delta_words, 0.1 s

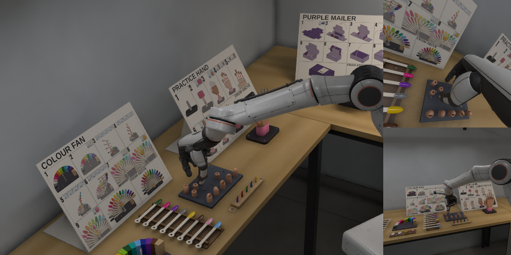R -57 1137 1595, 0 100 0, -59 0 81, 23, tips 21 35 177, 21 97 179, 9 62 105, -14 57 94, -30 55 85. Base. Camera 1200, -3 51 86, 100 6 0

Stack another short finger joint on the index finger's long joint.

R down 16 tipaway 0 close 9t500506500i500493500m500500500r500500499l500501499 B500500500
